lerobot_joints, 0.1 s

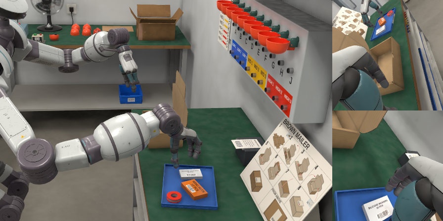R joints 82 53 -39 85 78 -66 -23, 847 -388 90, 8 -1 -100, 77 64 5, 75, tips 21 12 154, 30 106 155, 6 108 154. L joints 78 47 -33 117 77 -83 -20, 675 171 173, 15 6 -99, -36 93 0, 27, tips 21 -25 153, 22 -91 155, 8 -54 93. Torso joints 384. Base. Camera 543 -1820 952, 14 90 -41, 99 -14 4
{"right_j1.pos": 81.7, "right_j2.pos": 53.5, "right_j3.pos": -39.5, "right_j4.pos": 85.2, "right_j5.pos": 77.6, "right_j6.pos": -65.5, "right_j7.pos": -23.4, "right_grip.pos": 63, "right_thumb_x.pos": 21.5, "right_thumb_y.pos": 12.1, "right_thumb_z.pos": 153.7, "right_index_x.pos": 29.8, "right_index_y.pos": 106.2, "right_index_z.pos": 154.9, "right_middle_x.pos": 6.0, "right_middle_y.pos": 107.8, "right_middle_z.pos": 154.3, "left_j1.pos": 78.4, "left_j2.pos": 47.4, "left_j3.pos": -33.3, "left_j4.pos": 117.2, "left_j5.pos": 76.6, "left_j6.pos": -83.1, "left_j7.pos": -20.3, "left_grip.pos": 23, "left_thumb_x.pos": 21.3, "left_thumb_y.pos": -24.8, "left_thumb_z.pos": 153.2, "left_index_x.pos": 21.8, "left_index_y.pos": -91.0, "left_index_z.pos": 154.7, "left_middle_x.pos": 8.3, "left_middle_y.pos": -54.3, "left_middle_z.pos": 93.1, "t1.pos": 383.8, "forward.pos": 0.0, "left.pos": 0.0, "turn_left.pos": 0.0}

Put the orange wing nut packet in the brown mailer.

{"right_j1.pos": 82.4, "right_j2.pos": 54.6, "right_j3.pos": -40.2, "right_j4.pos": 81.7, "right_j5.pos": 75.0, "right_j6.pos": -64.0, "right_j7.pos": -17.2, "right_grip.pos": 67, "right_thumb_x.pos": 21.4, "right_thumb_y.pos": 8.0, "right_thumb_z.pos": 153.7, "right_index_x.pos": 29.9, "right_index_y.pos": 109.1, "right_index_z.pos": 154.4, "right_middle_x.pos": 5.9, "right_middle_y.pos": 107.6, "right_middle_z.pos": 154.3, "left_j1.pos": 78.5, "left_j2.pos": 47.4, "left_j3.pos": -33.3, "left_j4.pos": 117.2, "left_j5.pos": 76.6, "left_j6.pos": -83.2, "left_j7.pos": -20.3, "left_grip.pos": 23, "left_thumb_x.pos": 21.6, "left_thumb_y.pos": -25.6, "left_thumb_z.pos": 153.0, "left_index_x.pos": 21.6, "left_index_y.pos": -90.6, "left_index_z.pos": 154.5, "left_middle_x.pos": 8.1, "left_middle_y.pos": -55.0, "left_middle_z.pos": 93.7, "t1.pos": 383.2, "forward.pos": 0.0, "left.pos": 0.0, "turn_left.pos": 0.0}
